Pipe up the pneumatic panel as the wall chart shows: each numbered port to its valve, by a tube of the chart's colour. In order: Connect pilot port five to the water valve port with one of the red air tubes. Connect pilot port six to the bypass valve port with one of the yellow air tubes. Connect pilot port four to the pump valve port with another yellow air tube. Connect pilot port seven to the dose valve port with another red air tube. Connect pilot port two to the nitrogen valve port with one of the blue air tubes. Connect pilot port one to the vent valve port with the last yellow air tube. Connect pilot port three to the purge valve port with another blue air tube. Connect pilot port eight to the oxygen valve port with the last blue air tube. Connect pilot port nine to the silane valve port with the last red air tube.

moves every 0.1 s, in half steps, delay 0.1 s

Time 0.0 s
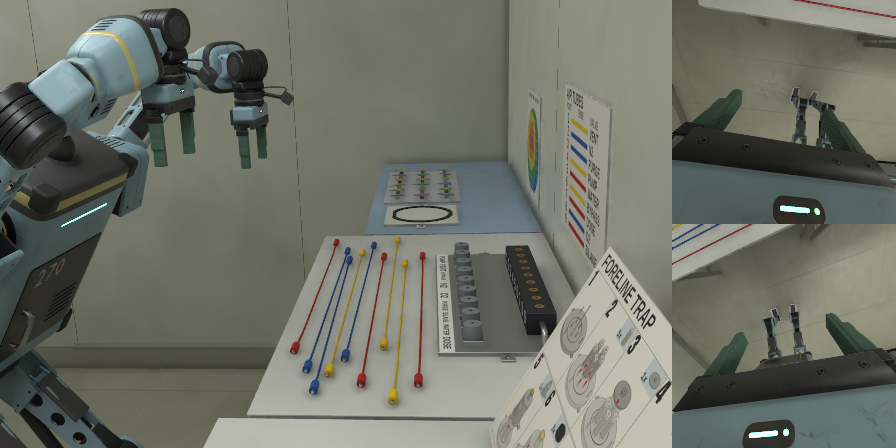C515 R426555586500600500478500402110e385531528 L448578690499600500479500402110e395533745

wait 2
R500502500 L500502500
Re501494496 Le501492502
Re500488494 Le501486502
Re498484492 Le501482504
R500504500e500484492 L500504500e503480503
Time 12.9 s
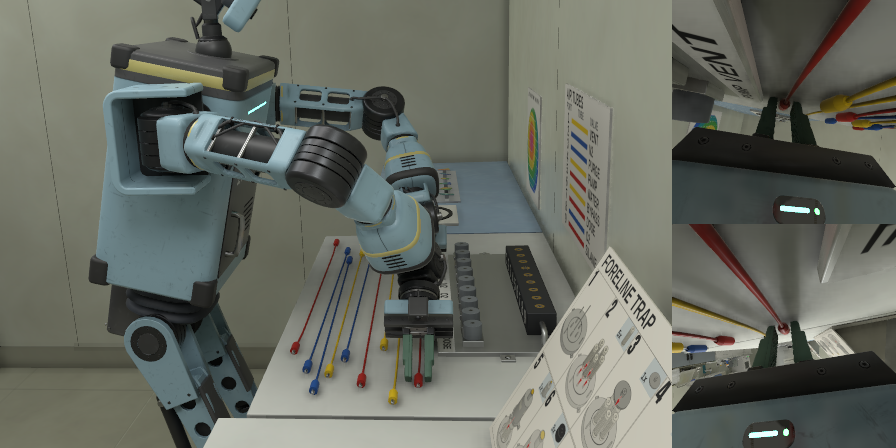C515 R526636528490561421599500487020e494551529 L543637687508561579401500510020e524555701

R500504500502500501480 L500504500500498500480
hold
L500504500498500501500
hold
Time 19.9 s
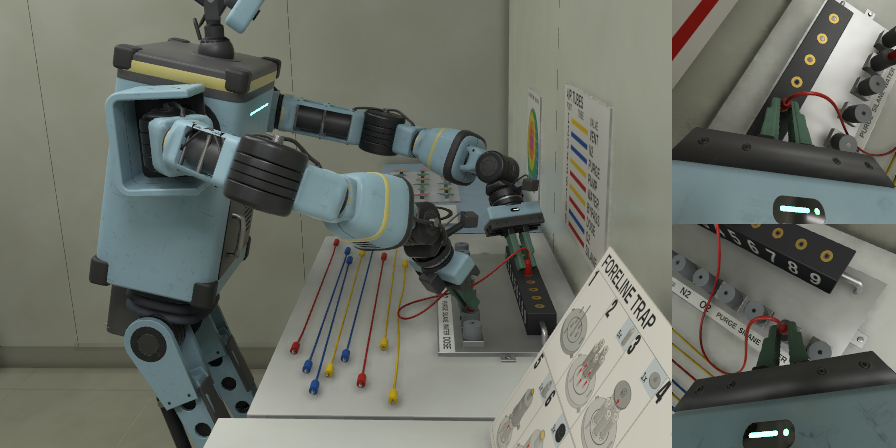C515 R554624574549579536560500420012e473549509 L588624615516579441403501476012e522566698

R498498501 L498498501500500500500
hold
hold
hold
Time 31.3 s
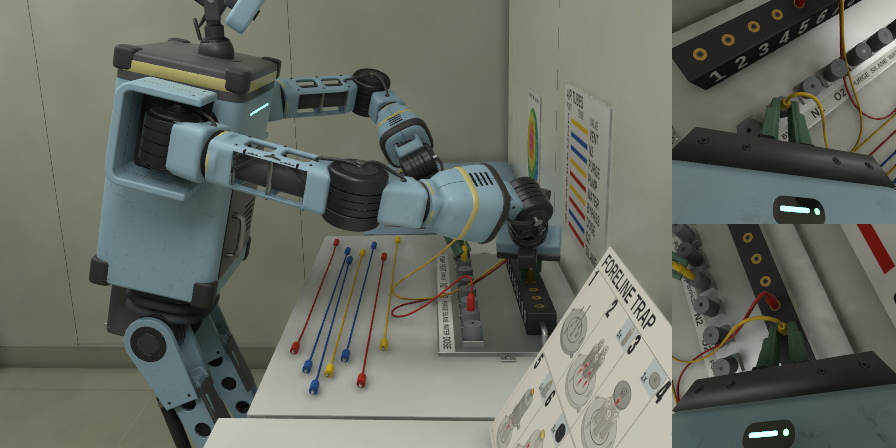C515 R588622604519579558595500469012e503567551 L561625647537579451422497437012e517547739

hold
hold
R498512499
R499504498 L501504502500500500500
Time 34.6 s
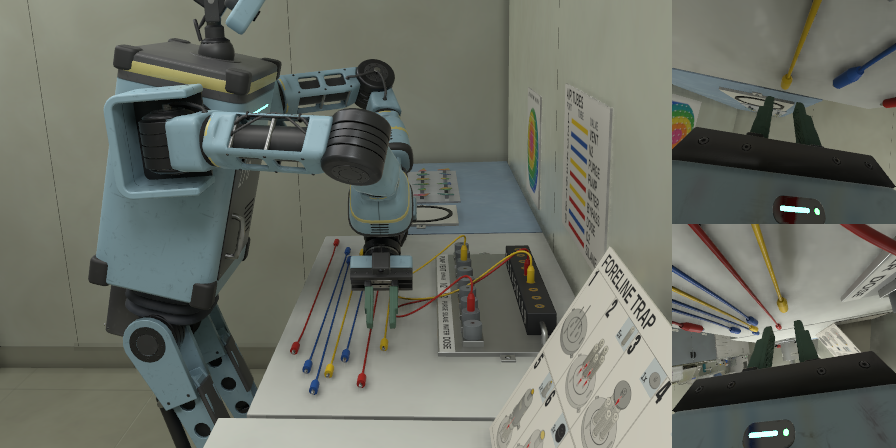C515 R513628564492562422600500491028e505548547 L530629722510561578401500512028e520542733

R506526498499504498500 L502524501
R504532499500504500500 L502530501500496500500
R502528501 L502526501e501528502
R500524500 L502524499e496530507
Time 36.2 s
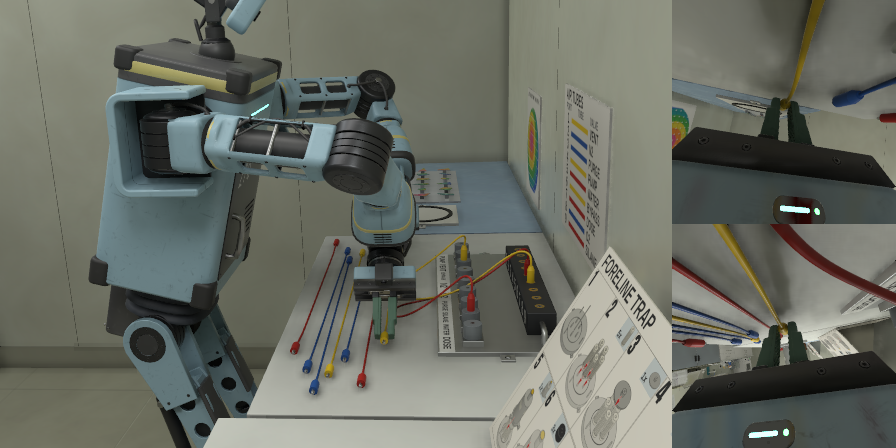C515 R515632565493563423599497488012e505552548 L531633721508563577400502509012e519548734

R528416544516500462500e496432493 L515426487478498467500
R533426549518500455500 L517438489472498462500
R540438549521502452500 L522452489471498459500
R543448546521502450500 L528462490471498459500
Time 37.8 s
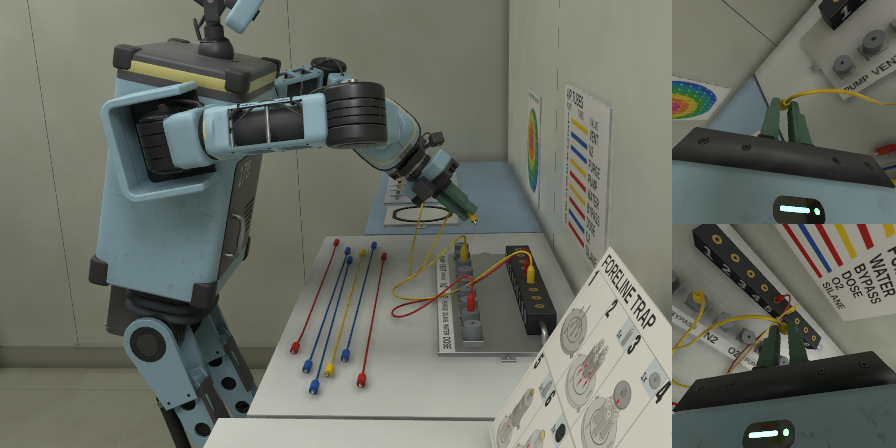C515 R563594618573568493552438441012e505536550 L554597700573569499441562449012e492540770

R563508577550482512500e506540505 L494488439451508519500
R550508564545484524500 L482498439456506528500
R550512548539486532500 L484508440462506534500
R560514526534488536500e509538524 L501518441470506538500
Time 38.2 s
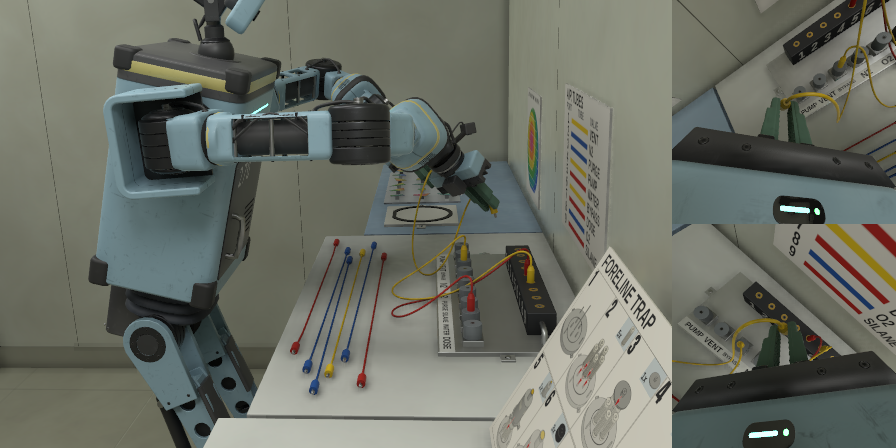C515 R576595634562574526565469431012e506544551 L552596687560574470431530435012e489540772

R564522498529490535500e506556521 L524526447475504537500
R554536459522492525500e499558502 L549542462481504527500
R537548437513494515500 L556556479488502516500
R518560449506498507500 L541566492e531518472
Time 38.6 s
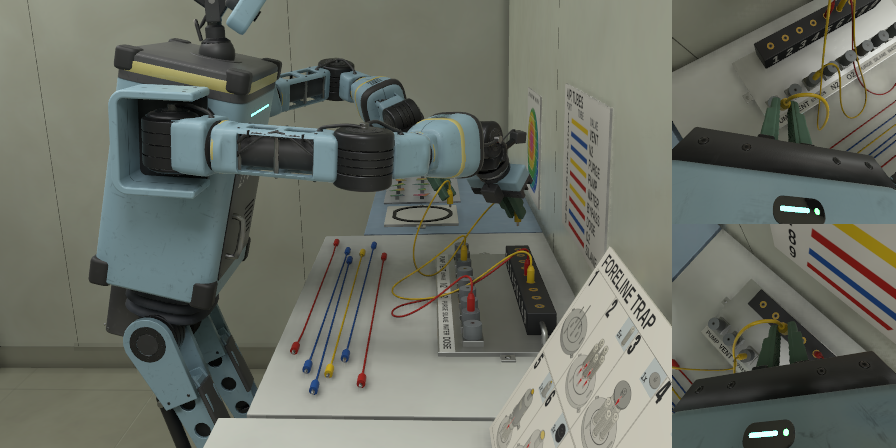C515 R587600633544579543573496432012e507554555 L558601677543579456425503434012e497540766

R502564472 L521566500e520520482
R499550490 L507552502
R499532496 L501534502500500500500
R500518500
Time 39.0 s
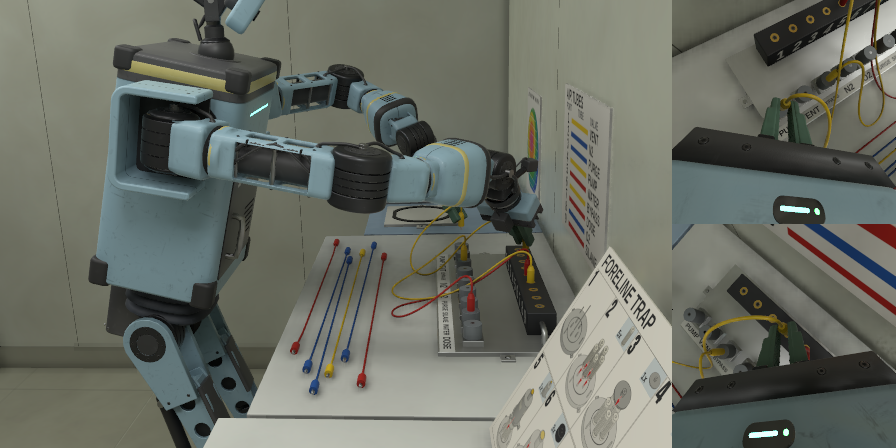C515 R590612625542579546574500433012e505561553 L564615676540579454425500434012e502544761

L500504500
hold
R498500501 L498502501
hold
hold
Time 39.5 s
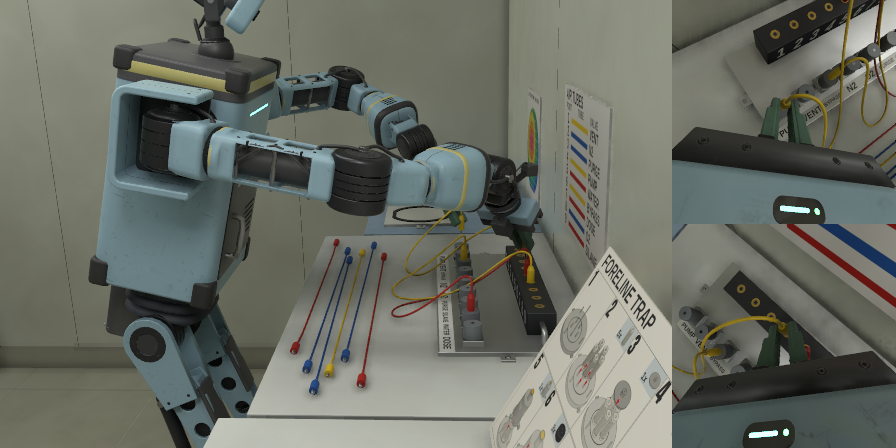C515 R590614625542579546574500433012e505563553 L564616676540579454425500434012e502545761

hold
R500510500 L500512500498500501500
R500522500 L499524498499500502500
R500526500 L499528498499500502500
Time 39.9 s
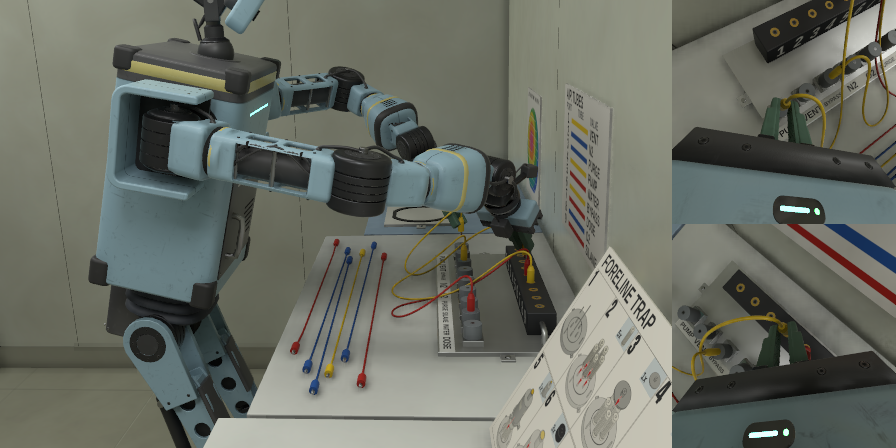C515 R590615625542579546574500433012e505563554 L564618676540579454425499434012e502546761

R500520500 L502520499
R500518500 L500518500
R500518500 L500518500501500502500
R500518500499500502500 L501518502
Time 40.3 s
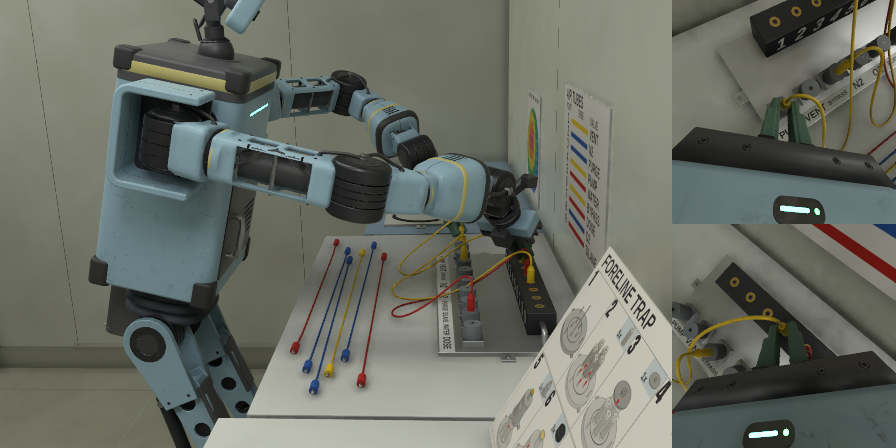C515 R590620625542579546574500433012e505566554 L564623676539579453425498434012e503549760

R500524500 L498522501501500504500
R500534500497500505500 L499530502504500505500
R499544498496498507500 L497538503505500509500
R499552498494498508500 L497546505505500511500
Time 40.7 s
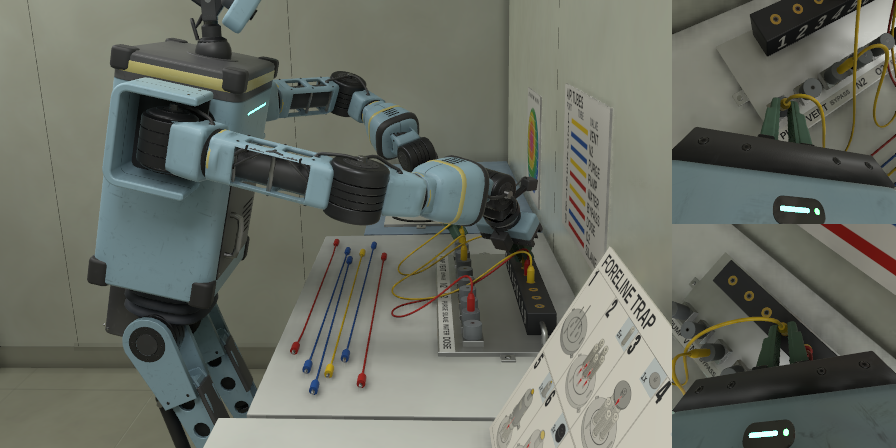C515 R590621625542579546574500433012e505567556 L564624676539579453425498434012e503549760

R499558498493500511500 L497548505
R499554498 L497546505507498510500
R499552498 L497544505
R498536499495500506500 L497532503506500507500e508500493
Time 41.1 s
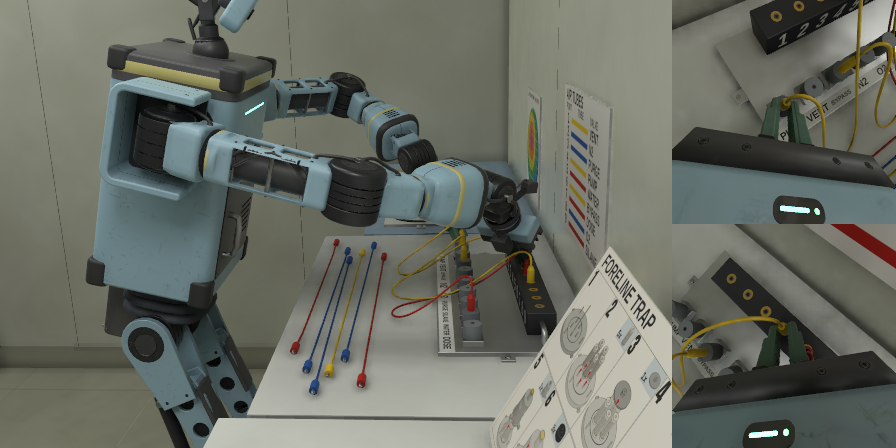C515 R590622625541578546574500433012e505568557 L564625676539579453425498434012e504550759

R498518501497500503500 L498516501503502503500
R498506501499500502500e502492493 L498506499502502501500
R498496501498500501500 L498498499500502500500
L498496499
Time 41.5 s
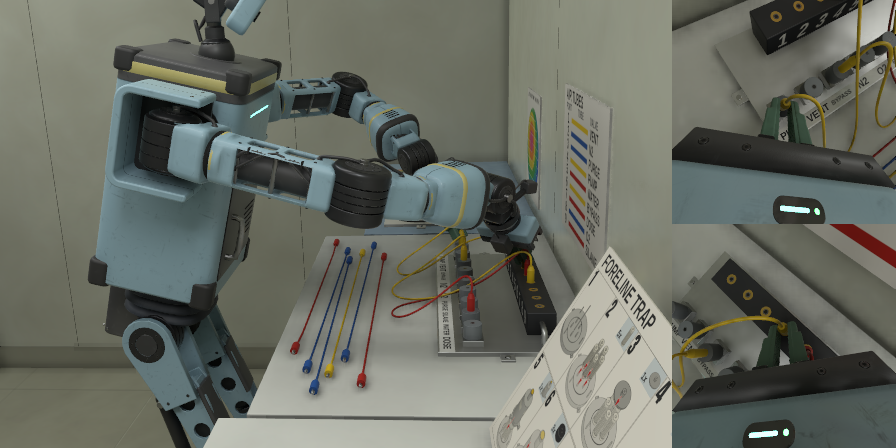C515 R590622625542578546574500433012e505568554 L564625676540579453425498434012e504550760

R498494501500500500500
hold
hold
R498498501 L498498501
hold
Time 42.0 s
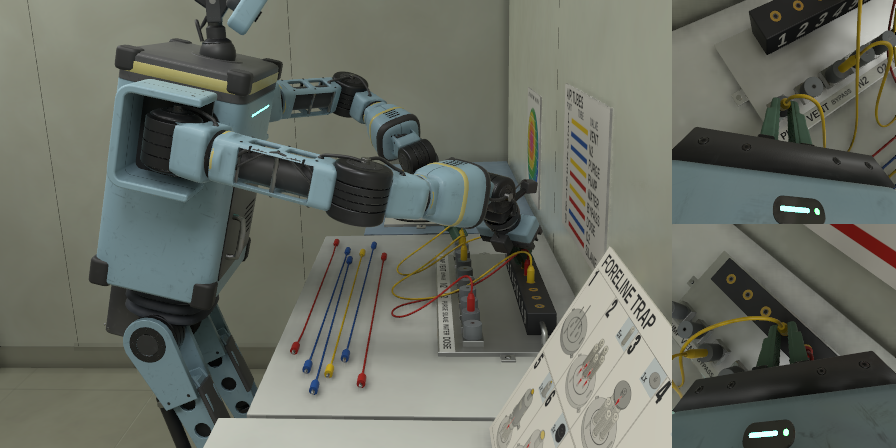C515 R590622625542578546574500433012e505567554 L564625676539579453425498434012e504549760

hold
hold
R498498499500500500516 L498498499500500500516
hold
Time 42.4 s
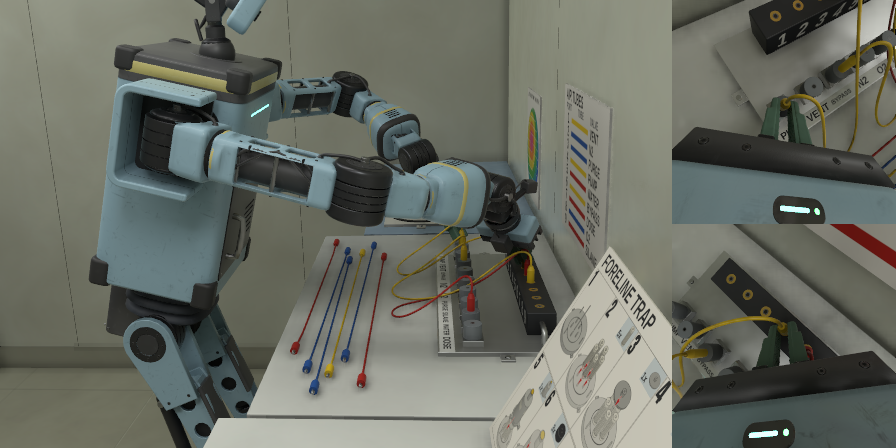C515 R590622625542578546574500433012e505567554 L564625676539579453425498434013e504549760

hold
L497512503
R496504495 L497500505500500500500
R488482487 L489480514
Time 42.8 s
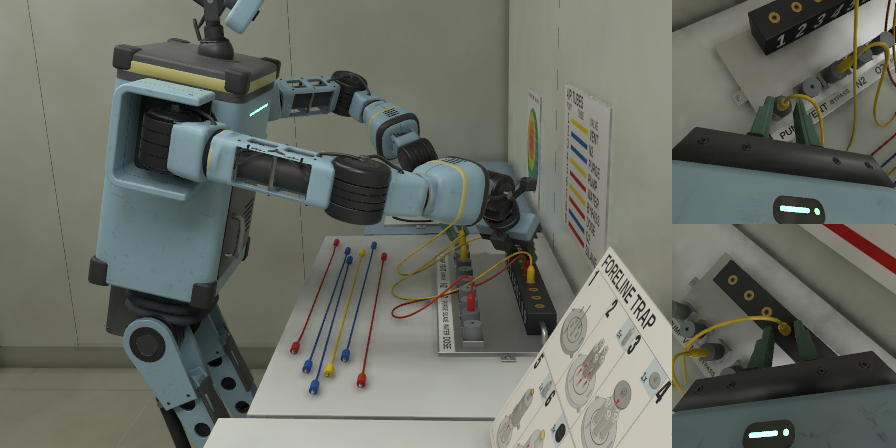C515 R590621625542578546574499433028e505566554 L564624676539579453424498434028e504549760

R473460473496498501500 L479458521504502501500
R457442452487494506500 L468444520516506504500
R441440436474492512500 L463440517528510508500
R429446423465488517500 L462446511537516512500
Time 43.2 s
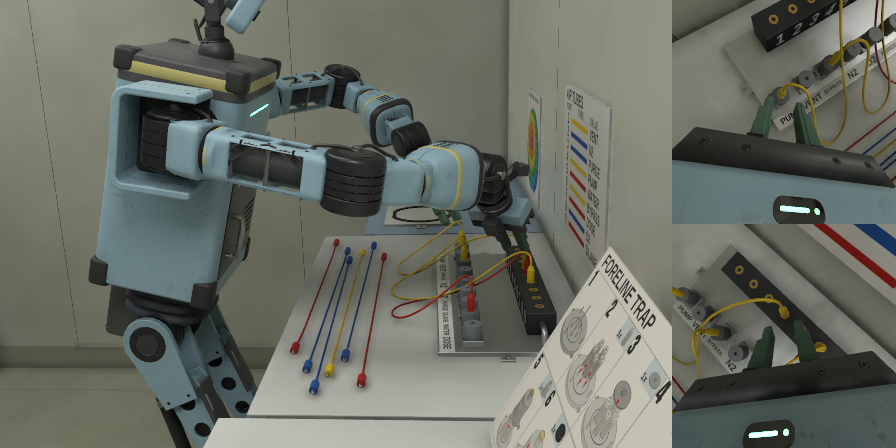C515 R582611617539583541576497435028e503561546 L559614680536583458423502437028e500544764

R420460415460486520500e484436453 L461460510544518514500
R416482408454484522500e482442460 L459480508548520515500e531450457
R414498407452484523500e479456465 L455498509550520514500e536456447
R416504406454484520500e478466469 L457504511550520514500e537464443
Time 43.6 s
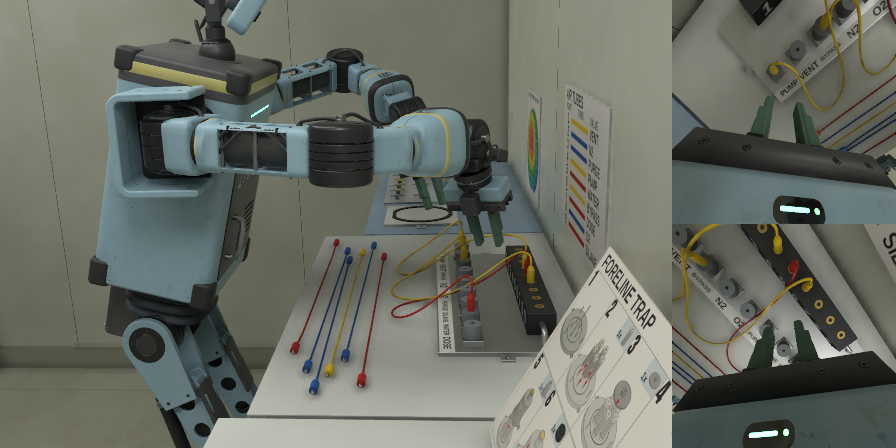C515 R565604598523596516583489445028e499548535 L550607682523596483414512451028e503534759

R413510405454484522500e479472471 L457510511548520515500e539470436
R413508405454484522500e479474473 L459508510548520515500
R413508405452484523500e477478473 L459508510548520515500
R415506404452484523500e479482477 L459504510548520515500
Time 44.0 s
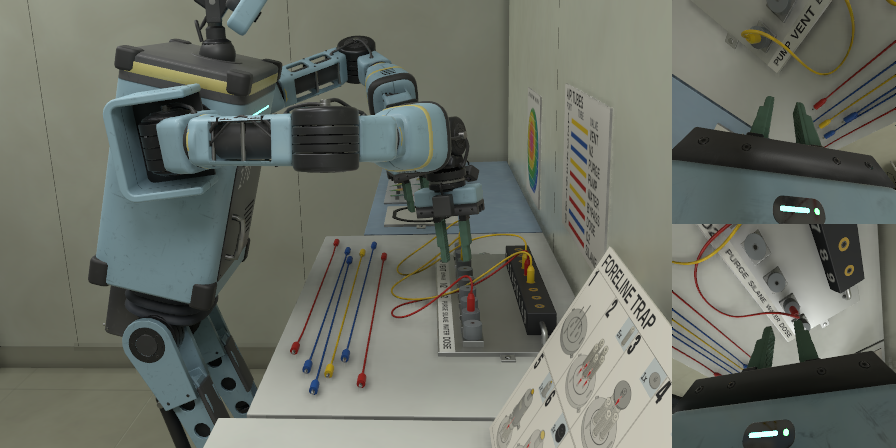C515 R546606578509598485591486460028e494541528 L540609685512598516406517471028e511527745

R415508404452484523500e479486477 L459506510548520513500
R415518404454484522500e479494477 L459516510546520513500
R416526406456484521500e478504475 L459524508546520513500
R416534408460486518500e476512474 L461530508543518512500
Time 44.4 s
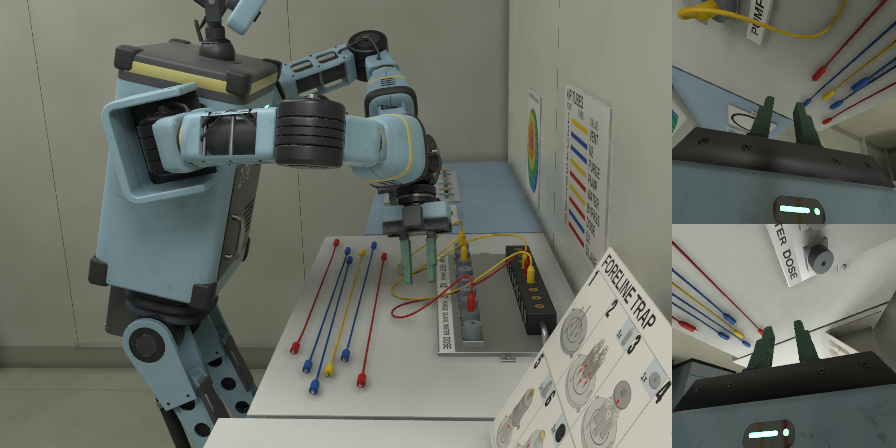C515 R528608557498588453596489475028e488538522 L531611687508587548401513491028e518524728

R419544411461488518500e479520477 L462538507539516511500
R423546417463488517500e482524480 L466540504536516510500
R430548427467490514500e488528487 L468544505532514509500
R445548441474492512500 L474544504526510509500
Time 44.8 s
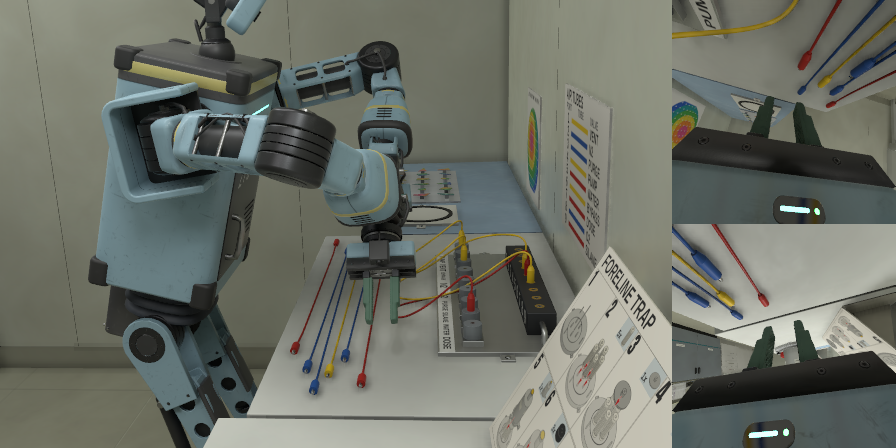C515 R510618538493571430599497487028e483542517 L523619688509570571400505507028e523530710

R463544459483494507500 L482542503518508505500
R481542479491496505500 L490540501509504503500
R492532494 L498532501
R498516501 L500518500500500500500
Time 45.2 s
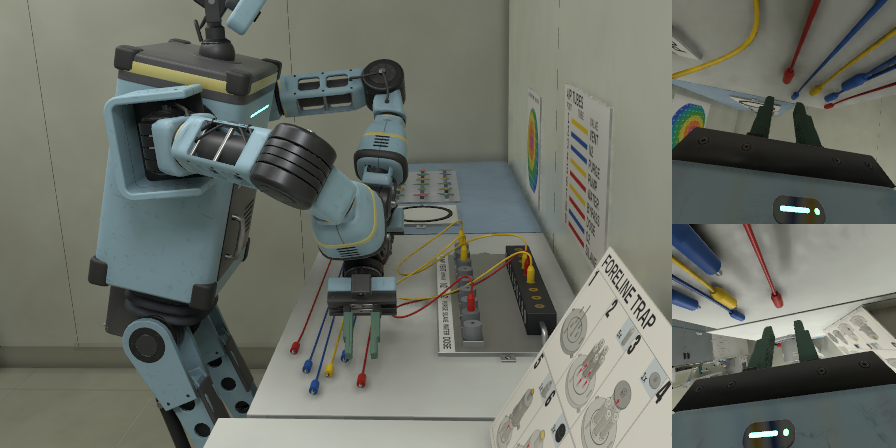C515 R503627530493562422600500491028e482548515 L520628689509561578401500512028e525540700

hold
hold
hold
hold
R501514502500504500492 L502512501500498500492
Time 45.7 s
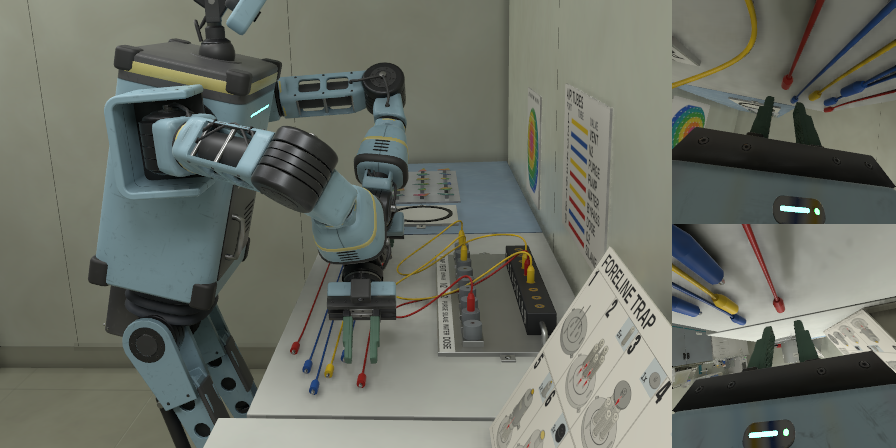C515 R503629530493562422600500491028e483549516 L520629689510561578401500512028e525542700

R499526504500506500500 L502524501500496500500
R499530502 L502530499
R501526502 L502528499
R500524500500502500500 L500524500
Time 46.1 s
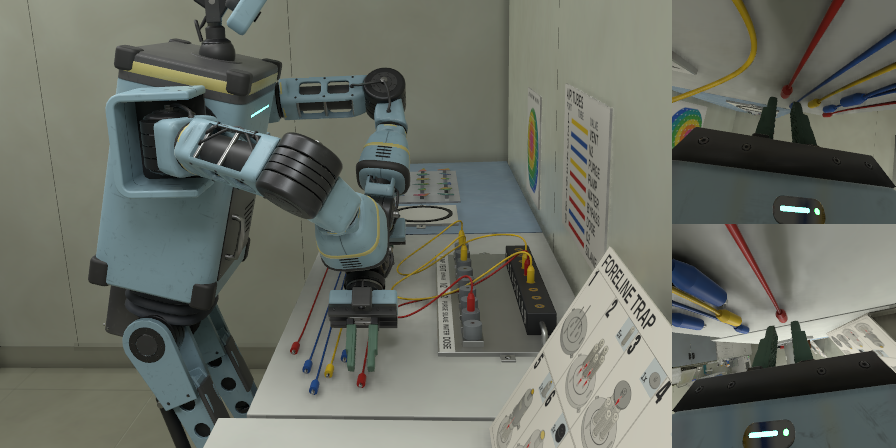C515 R503633530491562422599500488020e484552517 L520634689508561579401500510020e525545699

R500518500 L500518500
R500512500500500500500 L500510500
hold
hold
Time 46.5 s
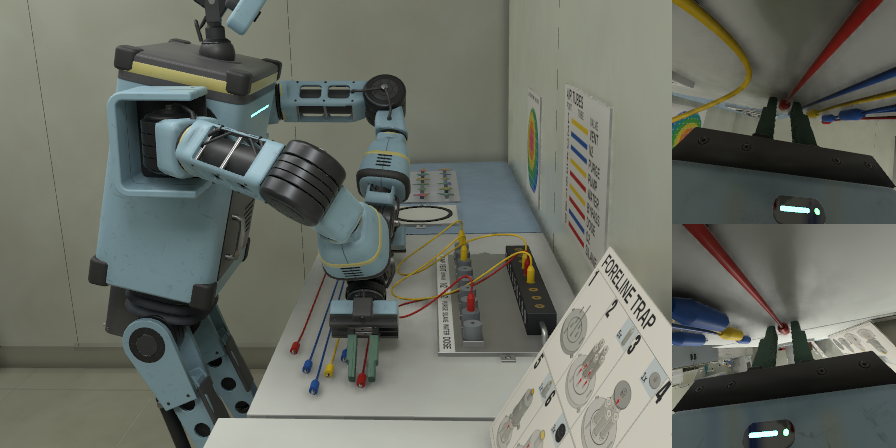C515 R503637530490562422599500487020e485555518 L520637689508561579401500510020e525548698

R500502500500500500480 L500502500498500501480
hold
hold
hold
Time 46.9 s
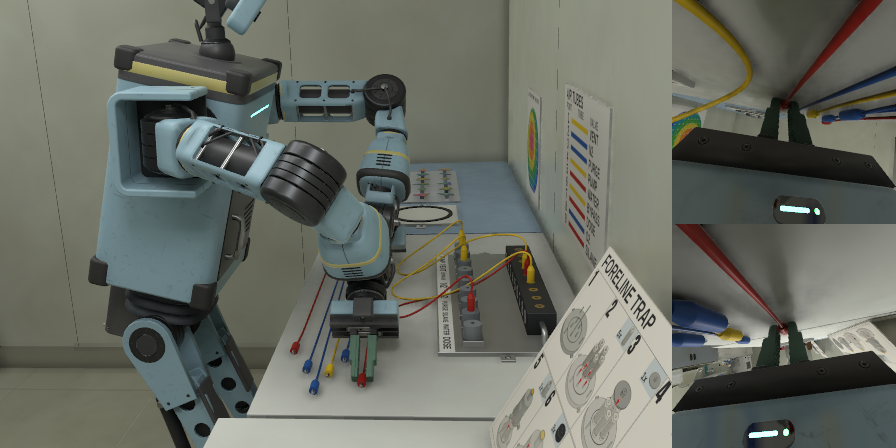C515 R504637530490561421599500488013e485555519 L521637689508562578401500510013e525548698

R498490501502500499500 L499490496
R501468504503500497500 L502466491497498497500
R510440505506500486500e482458480 L509436474490498486500e499444502
R518424505510502472500e466446469 L516418456482498474500e494424500
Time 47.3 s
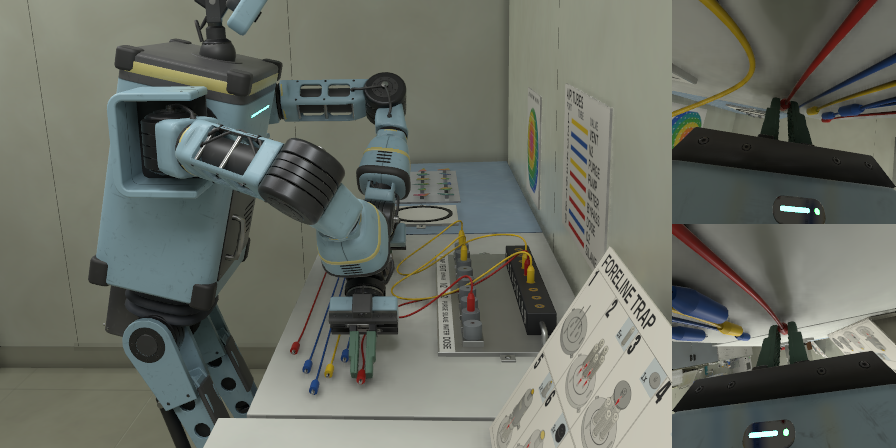C515 R504634531491562422599499488012e484553517 L521634688508562578400501510012e525546699

R528424502515502460500 L523414439475500464500
R533438499519502453500 L532426432468500457500
R537456497521502450500 L538442430466498456500
R544464495520502448500 L544450431465498454500
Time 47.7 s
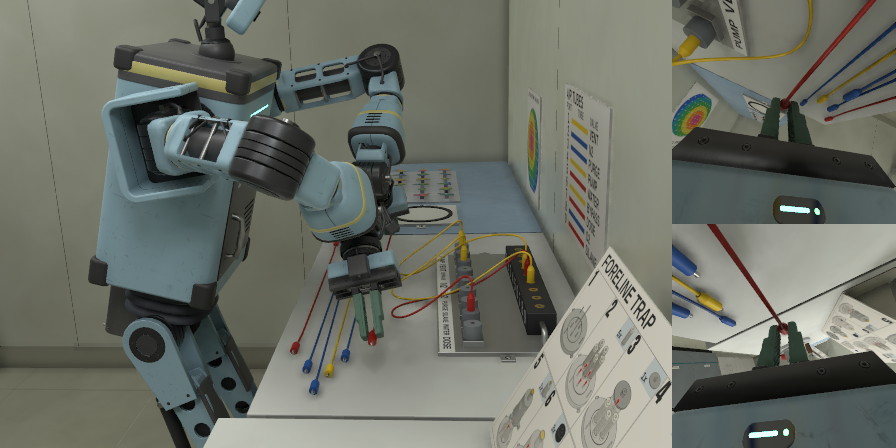C515 R509618531509571430595473485012e474543509 L526617676526571565404528506012e523530699

R549466496521502450500 L548454429465500454500
R549468498523502451500 L551458426464500456500e490470482
R548470500525502451500e448500478 L552462422461500460500e490476482
R547470505529502452500 L551462414458502463500
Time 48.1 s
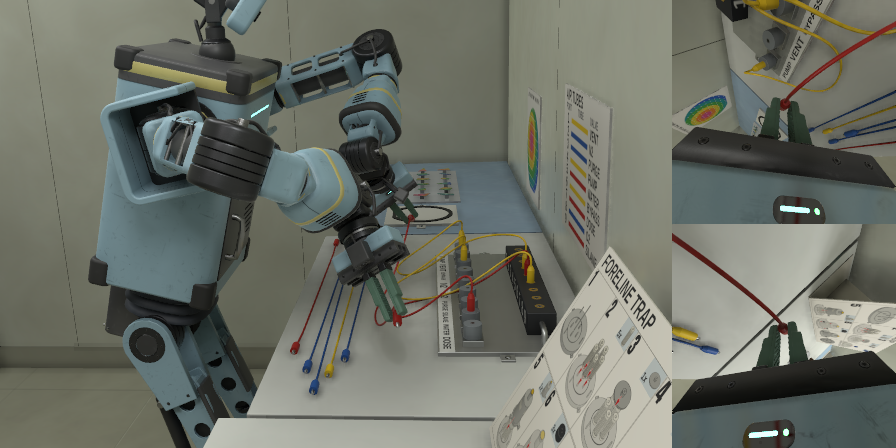C515 R519611531536573442578442476012e461543502 L536606660550573547420559494012e521522696

R543466512535500456500 L552464407454504466500
R537470520539498461500 L551474399450506473500
R536468529544498466500 L553480392449510482500e504514493
R532470536550496472500 L554488386447514491500e508522498
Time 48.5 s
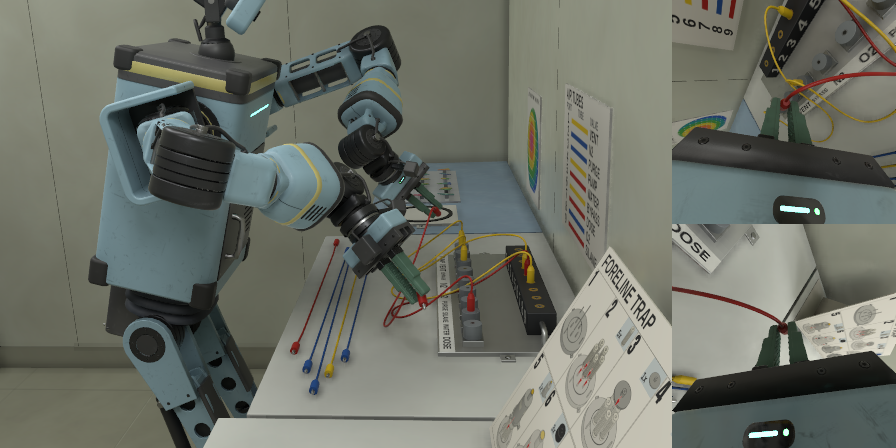C515 R528605533557570457558429461012e449544498 L546600643568569525435572475012e520521693

R528470544553494480500 L553494384446518501500e512536505
R522472552555492488500 L553498384447518510500e513546509
R517480556555492496500 L552502386449518517500e511552503
R509488560554494507500 L549506391454518526500e509554495
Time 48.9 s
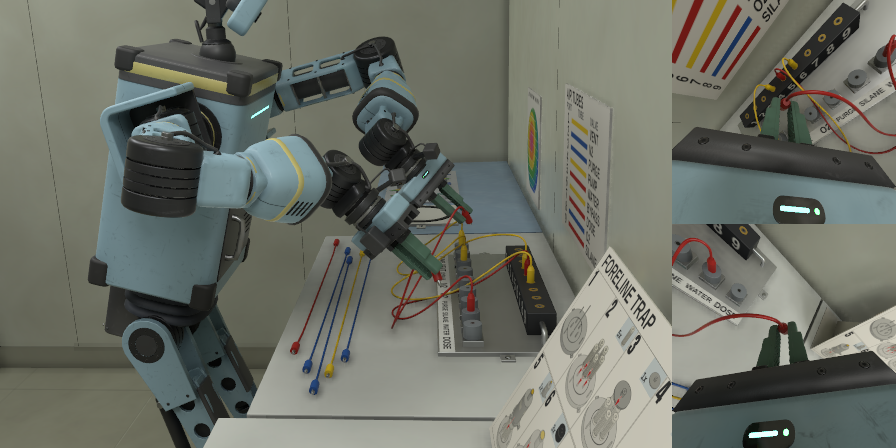C515 R535597543572569490547442434012e441545496 L560597615570570485433557452012e522528693

R511498557549494517500 L549508406462516532500
R519506549540494523500 L552510430474512537500
R527510542535496527500 L557510447480510537500
R543522533528496525500 L562518471483508534500
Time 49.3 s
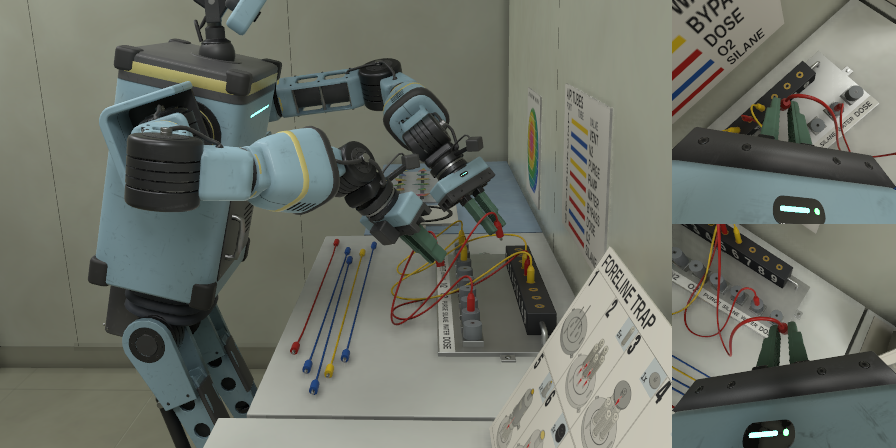C515 R538596555564575519554474420012e443544497 L571598594551576458419525447012e524539689

R563538523526496524500e578488523 L568530498484506532500
R560556513519498515500e570500523 L555550517490504522500
R542570502508500506500e549514519 L530570524494502508500
R518568497 L510568518
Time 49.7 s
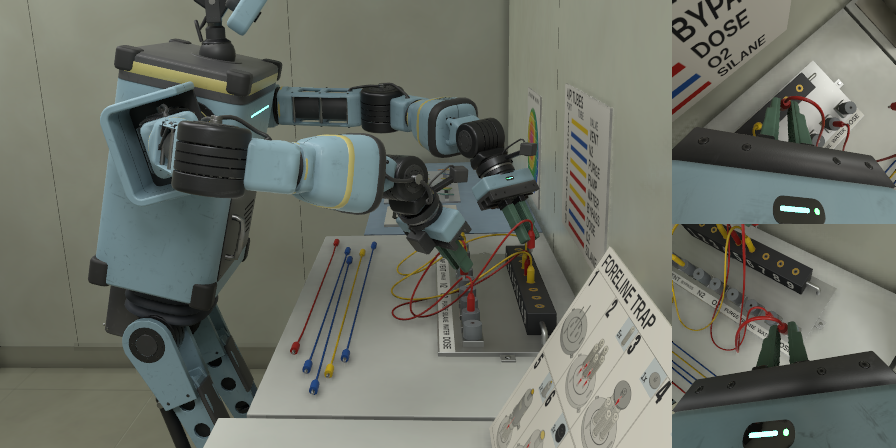C515 R548602560551579534558498419012e458542501 L583602592532579448414502449012e523552683

R503550497500500500500 L503548510500500500500
R499532498 L499530502
R499514498 L500514500
R500504500 L500504500
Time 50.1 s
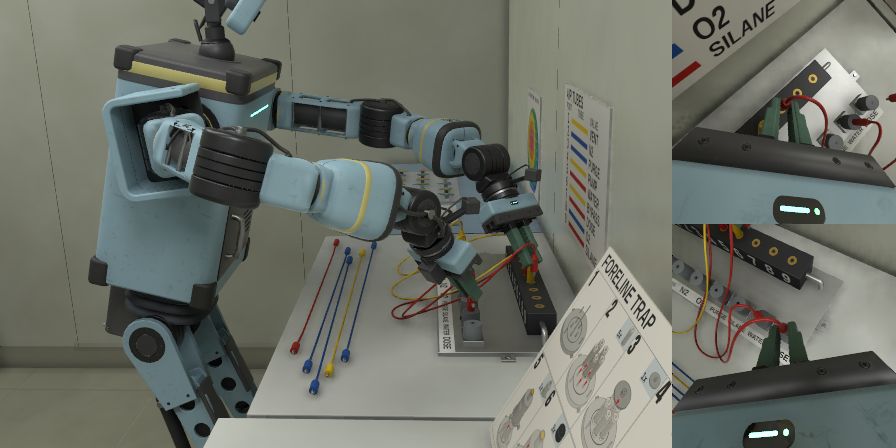C515 R553615560550579536558500419012e463545503 L586615595530579447413500450012e522559683

hold
hold
hold
R500502500 L500502500
R498512501 L498510499
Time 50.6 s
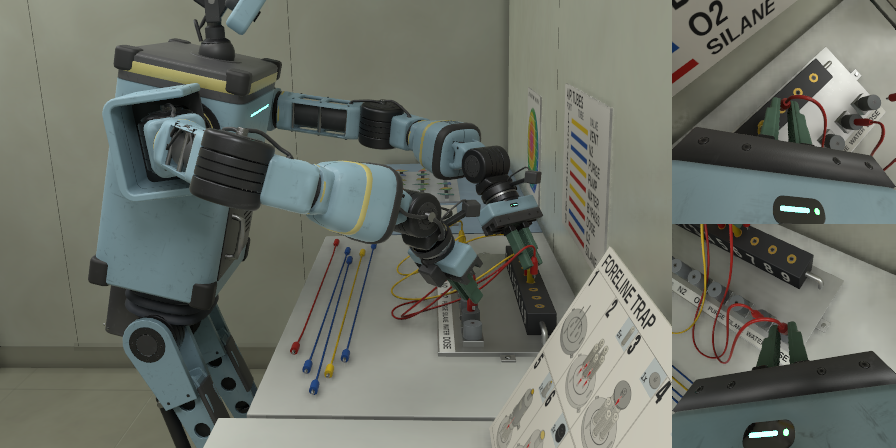C515 R553615560550579536558500419012e463546503 L586616595530579447413500450012e522559683

R496522501 L498518499
R496524501 L498522499
R499520502 L499522498
R498518501 L500520500
